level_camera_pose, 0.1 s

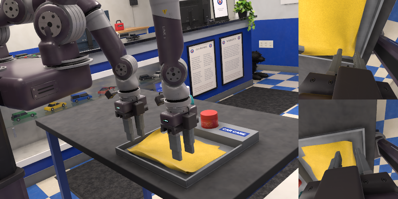R 45 382 741, 1 100 0, -75 0 -66, 38. L -93 384 901, 0 100 0, -75 0 -66, 32. Base. Camera 451, -4 29 96, 99 12 0
R511596435501600500425500434038 L477596475500600500425500434032 B500500500

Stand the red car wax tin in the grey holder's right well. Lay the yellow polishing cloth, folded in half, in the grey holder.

R518587434500600500432500426062 L476589481500600500430500429051
